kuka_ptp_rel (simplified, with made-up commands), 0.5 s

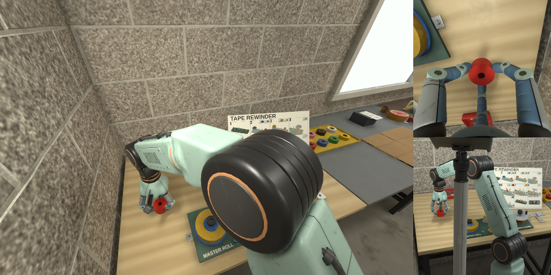R joints -40 29 84 -8 60 -18, 412 354 80, 0 0 -100, 46 89 0, 41, tips 0 -30 146, 24 14 146, -24 13 146. Torso joints 185. Base. Camera 65 204 619, 81 -5 -58, -6 -100 0

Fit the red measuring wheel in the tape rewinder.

PTP_REL {A1 4.88, A2 -10.54, A3 8.43, A4 1.01, A5 1.59, A6 -3.03}
GRIP(26.2)
